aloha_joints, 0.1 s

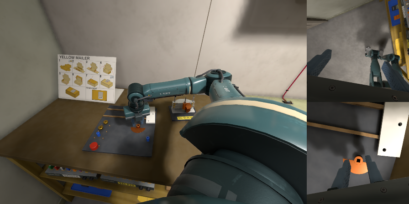R joints 70 68 -82 114 -113 81 78, 435 -331 46, 18 -10 -98, -50 -87 0, 33. L joints -14 126 26 89 125 -98 14, 402 420 359, 0 0 -100, 0 -100 0, 110. Torso joints 377. Base. Head -48 37. Camera 87 -65 500, 53 -59 -60, -74 -67 0
[-0.238, 2.197, 0.452, 1.546, 2.181, -1.717, 0.241, 1.00, 1.221, 1.188, -1.433, 1.988, -1.970, 1.407, 1.357, 0.30, 0.377, 0.000, 0.000, 0.000, -0.838, 0.645]

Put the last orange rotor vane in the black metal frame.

[-0.238, 2.197, 0.452, 1.546, 2.181, -1.717, 0.241, 1.00, 1.202, 1.182, -1.442, 1.979, -1.990, 1.385, 1.360, 0.30, 0.377, 0.000, 0.000, 0.000, -0.838, 0.645]
